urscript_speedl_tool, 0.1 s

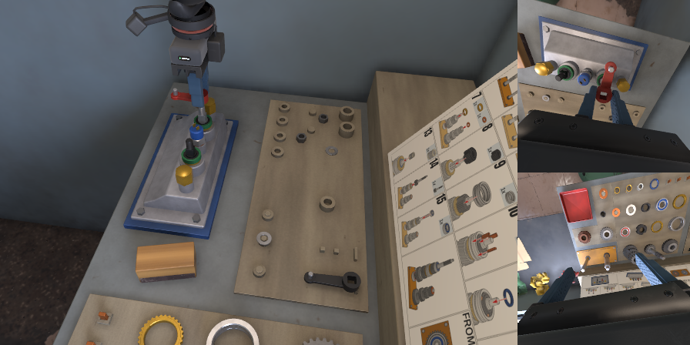R -90 200 -212, 0 100 0, 6 0 100, 110. L -92 445 565, 0 100 -1, 15 1 99, 26. Base. Camera 601, 2 76 65, 100 -2 0

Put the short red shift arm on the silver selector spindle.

speedl(in_tool([0.000, 0.000, 0.000, 0.00, 0.00, 0.00]), a=5) # right
rq_move(0) # right
speedl(in_tool([0.003, 0.005, 0.022, 0.00, 0.00, 0.00]), a=5) # left
rq_move(255) # left
set_base([0.000, 0.000, 0.00])
